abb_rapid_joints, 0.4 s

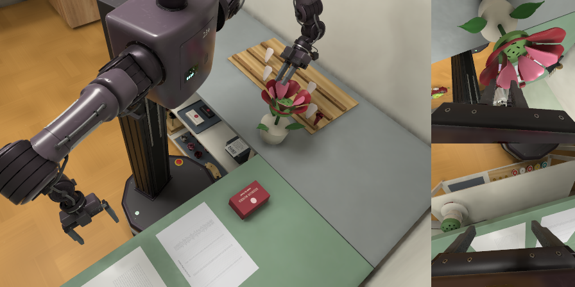R joints -42 102 -81 118 60 -10 105, 70 -450 829, 42 0 -91, 42 89 19, 110. L joints -17 134 -34 119 3 55 9, 315 311 1019, -11 -70 -71, 78 -50 38, 28. Torso joints 785. Base. Camera 510 -612 1822, -25 54 -81, 85 52 8
T_ROB_R: MoveAbsJ [-41.7,102.2,-81.3,118.4,59.6,-10.2,104.6], vmax, fine, tool0;
T_ROB_R: g_MoveTo 110.0;
T_ROB_L: MoveAbsJ [-16.6,133.8,-33.8,119.3,3.2,54.9,8.5], vmax, fine, tool0;
T_ROB_L: g_MoveTo 27.6;
Set_torso [785.4];
Set_base [0.0,0.0,0.0];

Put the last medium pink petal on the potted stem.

T_ROB_L: MoveAbsJ [-9.0,135.7,-41.9,117.5,2.8,57.7,15.4], vmax, fine, tool0;
T_ROB_L: g_MoveTo 0.0;
